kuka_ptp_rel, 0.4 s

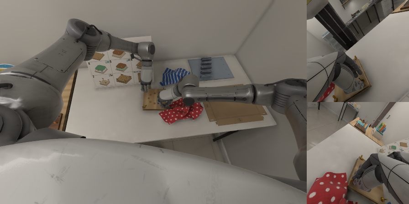R joints 58 37 -92 109 65 -35 -13, 467 14 53, 0 -1 -100, -13 99 -1, 0, tips 18 45 133, 25 53 134, 10 57 136, -11 47 60. L joints 72 31 -109 52 -50 81 33, 564 156 70, 0 1 -100, 98 18 0, 19, tips 16 -34 134, 26 -68 135, 7 -68 135, -11 -44 70. Torso joints 855. Base. Camera 121 13 735, 46 9 -88, 19 -98 0

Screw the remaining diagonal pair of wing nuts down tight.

R: SET_thumb({thumb_x 0.0, thumb_y 0.8, thumb_z 0.9})
L: PTP_REL {A1 -6.66, A2 13.77, A3 6.50, A4 16.89, A5 7.62, A6 -28.90, A7 36.41}
L: GRIP(19.5)
